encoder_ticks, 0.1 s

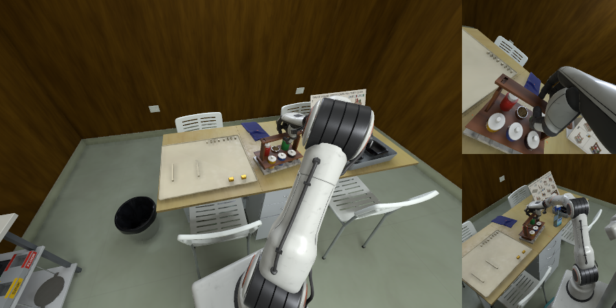R joints 52 30 92 53 47 -108, 610 -443 190, 24 0 -97, 97 -4 24, 12, tips 25 43 154, 25 88 156, 9 64 89, -14 61 79, -31 59 72. Torso joints 473. Base. Head -24 43. Camera 16 121 794, 66 -29 -69, -40 -91 0
2638,2393,3095,2655,2584,821,12,25,43,154,25,88,156,9,64,89,-14,61,79,-31,59,72,473,0,0,2048,1776,2543

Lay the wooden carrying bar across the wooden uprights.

2618,2405,3046,2509,2586,964,0,26,58,149,27,74,150,9,64,89,-14,61,79,-30,59,73,473,0,0,2048,1775,2543
